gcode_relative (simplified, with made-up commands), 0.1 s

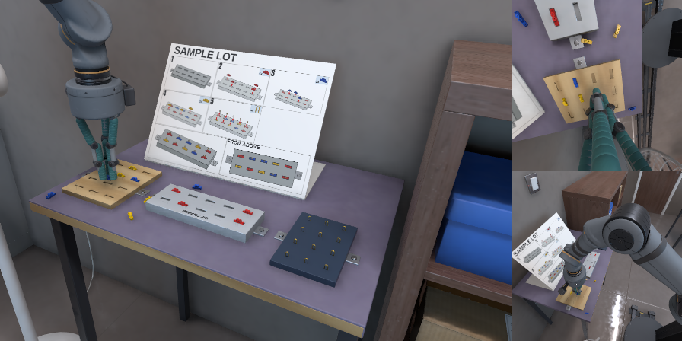R 615 8 40, 0 0 -100, -86 -51 0, 9. Base. Camera 88 -580 441, 81 37 -46, 43 -90 4

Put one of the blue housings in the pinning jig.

G91 G1 X-0.8 Y-13.0 Z2.4 A0.0 B0.0 C0.0 S7.6
